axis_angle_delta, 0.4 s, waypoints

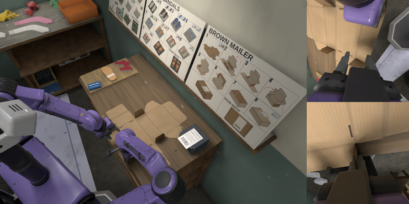R 363 -82 843, -8 2 -100, -26 -97 0, 6. L 404 47 921, 37 -10 -93, -90 24 -38, 50. Base. Camera 110 -479 1884, 48 40 -78, 63 -78 -1

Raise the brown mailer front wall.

right position: 1.1 -0.3 1.6; rotation: 0.27 0.96 0.00 23.2; gripper: 0.0
left position: 0.0 0.0 0.0; rotation: 0.05 0.64 -0.77 0.1
base: 0.0 0.0 0.0
